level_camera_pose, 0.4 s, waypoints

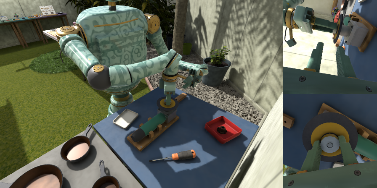R 109 454 570, 0 100 0, -10 0 -100, 34. L 224 445 697, -67 0 -74, -1 100 0, 26. Base. Camera 585, -3 58 81, 100 5 0
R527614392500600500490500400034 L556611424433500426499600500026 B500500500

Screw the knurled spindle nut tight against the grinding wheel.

R527614393500600500417500445000
